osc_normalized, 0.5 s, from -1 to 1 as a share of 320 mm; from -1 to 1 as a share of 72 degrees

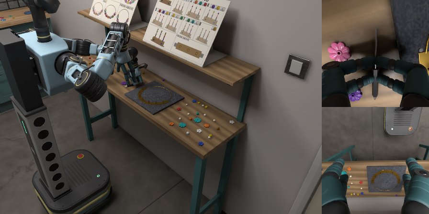R 251 -351 1071, 0 0 -100, 0 100 0, 112, tips 19 -66 131, 19 66 131, -19 66 131, -19 -66 131. L 519 -95 799, 11 -3 -99, -28 -96 0, 0, tips 19 6 108, 19 -7 108, -19 -9 109, -19 10 109. Base. Camera -381 -1311 1706, 55 60 -58, 74 -67 1

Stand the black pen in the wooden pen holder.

[0.000, 0.000, 0.000, 0.000, 0.000, 0.000, -1.00, 0.000, 0.000, 0.000, 0.000, 0.000, 0.000, 0.000, 0.000, 0.000, 0.000, 0.000, 0.000, 0.001, -0.001, 0.020, 0.000, 0.000, 0.000, 1.00, 0.000, 0.000, 0.000, 0.000, 0.003, -0.005, 0.000, 0.004, -0.004, 0.000, -0.004, -0.004, 0.000, 0.000, 0.000]
